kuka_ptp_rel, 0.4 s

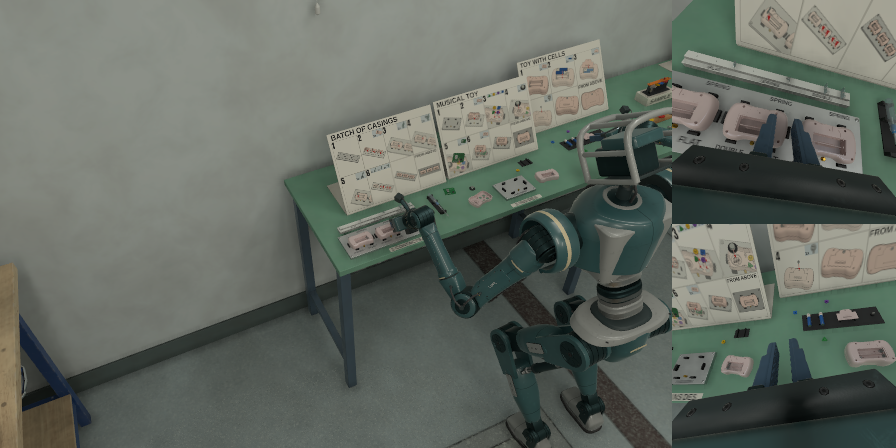R joints 68 95 -63 129 -117 44 40, 473 -356 972, 82 13 -56, 15 -99 -1, 16. L joints 12 33 23 112 -143 88 -4, 497 453 860, 71 4 -70, 4 -100 -1, 22. Torso joints 286. Base. Camera -793 1158 2242, 68 -25 -68, -40 -92 -6

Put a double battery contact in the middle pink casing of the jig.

R: PTP_REL {A1 0.03, A2 -0.07, A3 0.03, A4 -0.03, A5 0.02, A6 0.09, A7 -0.01}
L: PTP_REL {A1 6.70, A2 -2.05, A3 -5.57, A4 -2.23, A5 -3.29, A6 -2.16, A7 1.60}
